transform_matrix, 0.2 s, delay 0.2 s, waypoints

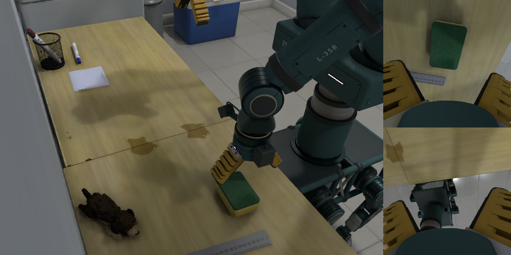R 474 -193 995, 0 0 -100, 0 -100 0, 87. L 560 249 849, 0 0 -100, -100 5 0, 87. Camera 893 639 1381, -35 -68 -64, -90 44 3
right matrix: 1.000 0.000 0.000 0.474 0.000 -1.000 0.000 -0.193 0.000 0.000 -1.000 0.995; gripper: 0.087
left matrix: -0.052 -0.999 -0.004 0.560 -0.999 0.052 -0.002 0.249 0.002 0.004 -1.000 0.849; gripper: 0.087

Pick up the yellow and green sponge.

left matrix: -0.039 -0.999 0.002 0.561 -0.999 0.039 -0.003 0.246 0.003 -0.002 -1.000 0.833
